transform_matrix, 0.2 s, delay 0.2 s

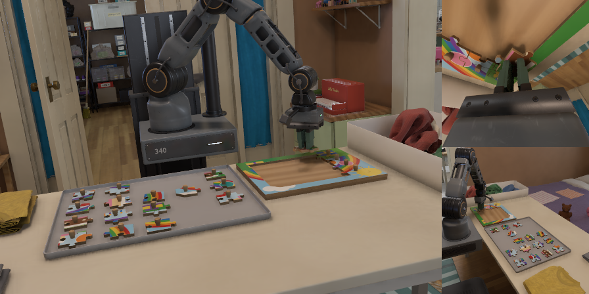R 330 370 64, -2 1 -100, -66 -75 1, 11. Base. Camera 1554 -85 424, -95 16 -26, 19 98 -9
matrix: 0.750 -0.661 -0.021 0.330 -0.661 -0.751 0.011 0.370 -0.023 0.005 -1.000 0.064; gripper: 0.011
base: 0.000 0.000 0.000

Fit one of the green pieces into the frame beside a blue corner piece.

matrix: 0.735 -0.678 -0.018 0.331 -0.678 -0.735 0.015 0.385 -0.023 0.001 -1.000 0.055; gripper: 0.000
